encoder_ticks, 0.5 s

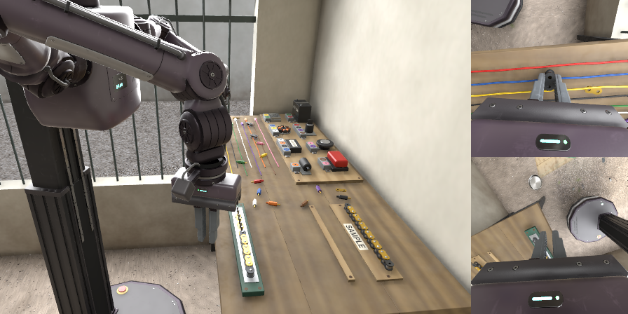R joints -35 125 23 115 -63 18 52, 424 -338 193, 0 0 -100, -100 9 0, 10. L joints 93 100 -124 102 -60 -7 95, 281 518 14, 0 0 -100, -9 100 0, 17. Torso joints 807. Base. Camera 538 -833 596, -12 89 -44, 99 14 2
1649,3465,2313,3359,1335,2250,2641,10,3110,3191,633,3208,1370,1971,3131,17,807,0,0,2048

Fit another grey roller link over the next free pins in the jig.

1646,3467,2314,3357,1336,2251,2641,10,3122,3195,744,3353,1233,1946,3170,0,807,0,0,2048
